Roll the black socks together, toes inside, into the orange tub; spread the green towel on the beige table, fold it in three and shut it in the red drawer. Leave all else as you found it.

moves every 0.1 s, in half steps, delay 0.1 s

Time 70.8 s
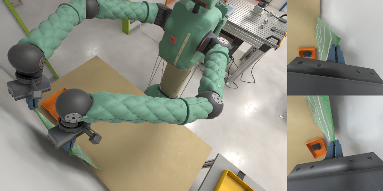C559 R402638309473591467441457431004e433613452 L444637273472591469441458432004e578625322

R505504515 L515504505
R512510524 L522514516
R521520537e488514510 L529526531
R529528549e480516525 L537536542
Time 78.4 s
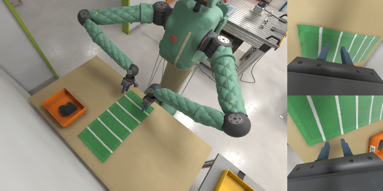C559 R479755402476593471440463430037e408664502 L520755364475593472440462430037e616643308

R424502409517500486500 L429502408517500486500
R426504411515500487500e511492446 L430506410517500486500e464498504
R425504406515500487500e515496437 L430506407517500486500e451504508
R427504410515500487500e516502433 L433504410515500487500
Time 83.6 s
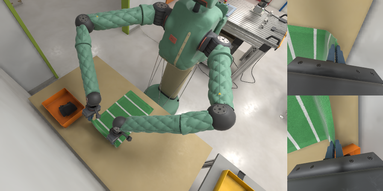C559 R428748342475593472439463430005e415654474 L472748304476593472439463430004e597634313

R557510567485498513500e489516536 L557510567486502515500e547538484
R559518565485498513500e492524533 L560516567486502515500e557566480
R558520564486500512500e494530526 L559520563485500513500e541564486
R556524562488500510500e495536522 L555524561486500512500e525546492
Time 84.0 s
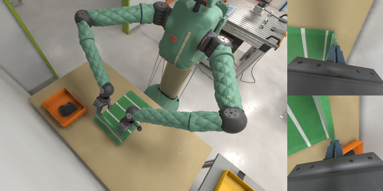C559 R440749355466586462444449435005e411655484 L484749318467586462443450435004e609638310

R550538558489500509500e497542515 L548538556489500509500
R543552553491500508500 L544552552491500508500
R539564548494500505500 L540564547492500507500
R538568544495500504500 L538568544494500505500
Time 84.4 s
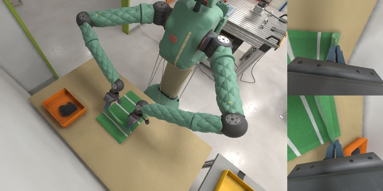C559 R451757367460580455448440440005e410662489 L494757330461580455447441440004e614647308

R538566541495500504500e506554498 L537568542494500505500e491562505
R533558538495500504508e507548496 L534558537495500504510
R523540527497500503500e508536493 L523538527497500503509
R512520514497500503524 L512520514497500503525
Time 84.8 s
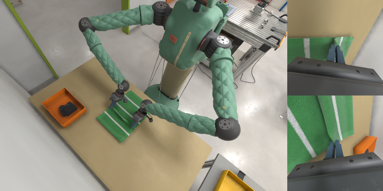C559 R458771376458577452450436442005e411673491 L502771338458577452449437442004e614659308

R504498505 L504500505
R503486503500500500508 L504488502500500500522
R508472509 L508470509
R518464521502500499505 L518464521502500499505
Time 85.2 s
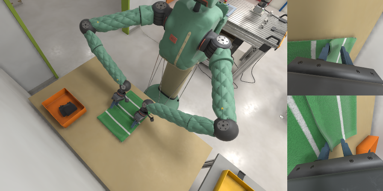C559 R460773378457576451450435442036e411675491 L503773340457576452450435443036e615662308

R535466538508500493500 L535466538508500493500
R550474555515500487500e497478505 L551472553514500485500e510472494
R567486574524500479500e495478507 L567484572524500479500e510468499
R581496588533500471505e497484505 L583496587533500471505e510472497
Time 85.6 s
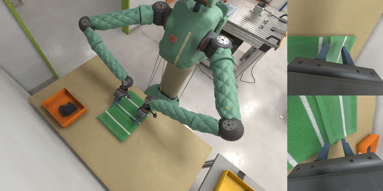C559 R466767385461581456447441439041e410671494 L510767347461581456447441439041e619657307

R589502597538500467500e498490504 L592502595538500467500e513480500
R589502597536500469500e498492501 L592502595536500469500e510484497
R588500596535500470500e502496499 L591500593535500470500e510490499
R583500590530500474500e500498497 L584500589532500473500e508498501
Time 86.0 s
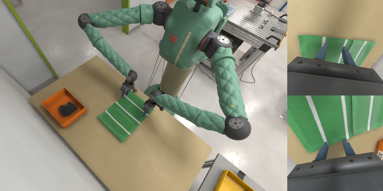C559 R481767401477594474438466429046e409668496 L526766363477594474438466429046e623652307

R564500569523500480500e500508500 L564498569523500480500
R543500547515500487500e501514502 L545500546514500485500
R520498523508500493500e503510500 L522498523
hold
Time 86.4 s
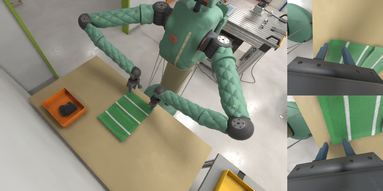C559 R497767418493599492435490425046e409669497 L541766379493600493434490425046e625651307

hold
hold
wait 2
R503498503
hold
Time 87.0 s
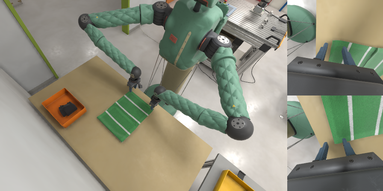C559 R498767419495600495435493425046e409670497 L543767380496600494434493425046e624651307

R500500503
hold
R501498502
hold
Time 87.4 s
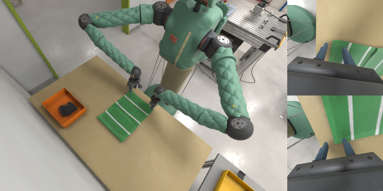C559 R498767420495600495435493425046e409670497 L543767380496600494434493425046e624651307

R501502502 L500502503
R498508501 L498510504
R496520501502502499500 L494522505503500500500
R492532499 L488534508
R489540499500502500500 L484542509e474542504
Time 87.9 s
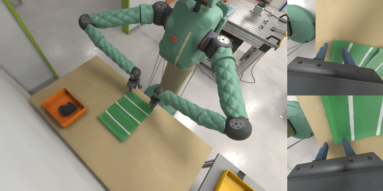C559 R498769420495600495435493425046e409671497 L542768381496600495434493425046e623653307

R489540499500502500500 L484542509e487558503
R492530499 L488532508500502500500e498558504
R494516500 L495520504
R497504497500500500487 L497506500500500500487
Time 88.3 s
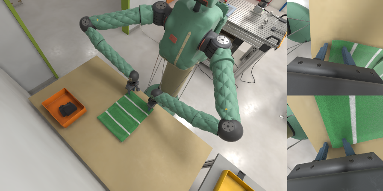C559 R495777419496600496433494426046e410675498 L539777382496600496434494425046e621664308

R496502495 L495502497
R493500492500500500477 L493502492500500500474
R492500491 L492502491
R492500491500502500490 L494502490500500500490
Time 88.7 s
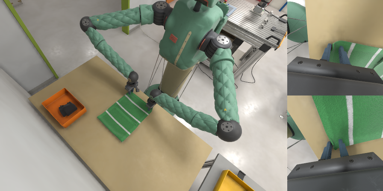C559 R494779418496600496433494426019e410675498 L537779381496600496434494425020e620665308

R492500491 L494502490500500500490
R493502492500500500495 L495504491500500500495
R493502492500500500495 L495504494500500500495
R495496494502500499500 L498498494502500499500
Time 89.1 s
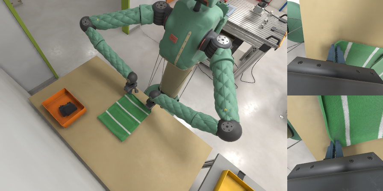C559 R492779416496600496433494426005e410675498 L535778379496600496434494426005e620664308

R495486494503500497500 L498488494503500497500
R493464492506500495500 L493466492506500495500
R489438491511500491490e495456494 L491438489511500491490e500454500
R485420486515500487500 L486418483515500487500e499442498
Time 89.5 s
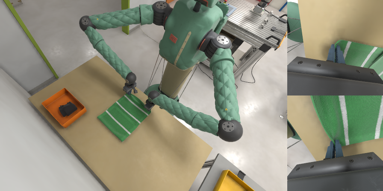C559 R491777415498600497433496426004e409673498 L535777378497600497433496425004e621662307

R482416479517500486500 L482416479517500486500e500448497
R474420470517500486500 L474422470518500484500
R465432459517500486500 L463434458518500484500
R457444450517500486500 L456444448515500484500
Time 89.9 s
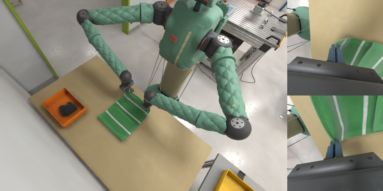C559 R486759410508599509433512427004e408661497 L530759373508599509434512426003e622651307

R451448447517500486500 L452448444515500484500
R450456445517500486500 L450454442517500486500
R452462444515500487500 L449462444515500487500e457500505
R449474441515500487500 L446476441514500488500e450506506
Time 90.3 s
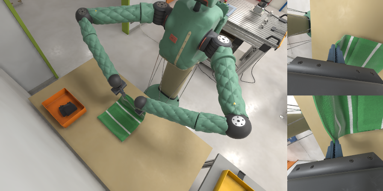C559 R476749398519596521435528429003e409657493 L520749361519596522436529429003e619647307

R445492439514500488500e516514442 L444492438514500488500e438520508
R444506438512500490500e519518436 L444506435514500488500e433532511
R442514436512500490500e522524434 L441514432511500488500
R444520438512500490500e527532424 L443520433511500488500
